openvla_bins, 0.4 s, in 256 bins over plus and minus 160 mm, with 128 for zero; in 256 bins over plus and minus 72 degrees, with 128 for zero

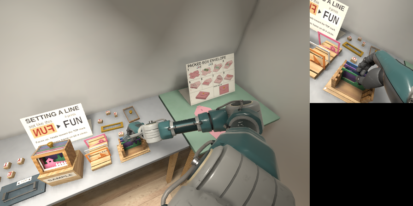R -122 182 740, -29 71 64, -44 -70 57, 6, tips 15 37 125, 23 59 125, 7 56 125, -10 42 56, -22 42 51. Base. Camera 776, 0 -70 -72

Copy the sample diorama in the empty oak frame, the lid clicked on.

121 116 120 128 128 128 37 128 126 128 128 129 128 128 131 128 128 128 131 128 127 130 128 128 128
